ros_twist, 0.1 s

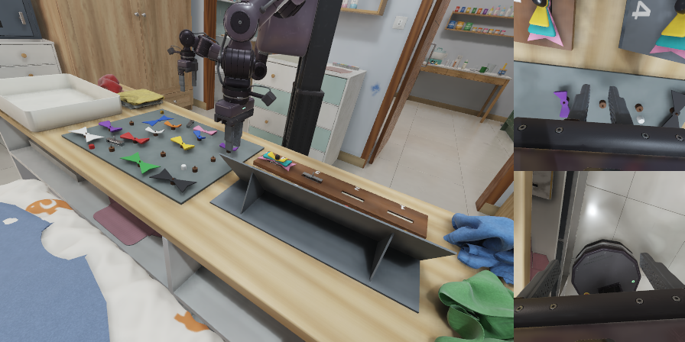R 442 -110 835, 0 0 -100, -26 -96 0, 110. L 195 525 859, 0 0 -100, 52 85 0, 25. Base. Camera 184 1130 1157, -9 -84 -53, -99 3 12

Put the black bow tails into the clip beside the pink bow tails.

right_twist: {linear: {x: 0.000, y: 0.000, z: 0.000}, angular: {x: 0.00, y: 0.00, z: 0.00}}
right_gripper: {position: 0.110}
left_twist: {linear: {x: 0.195, y: 0.132, z: -0.005}, angular: {x: 0.01, y: 0.01, z: 0.04}}
left_gripper: {position: 0.025}
cmd_vel: {linear: {x: 0.000, y: 0.000}, angular: {z: 0.00}}
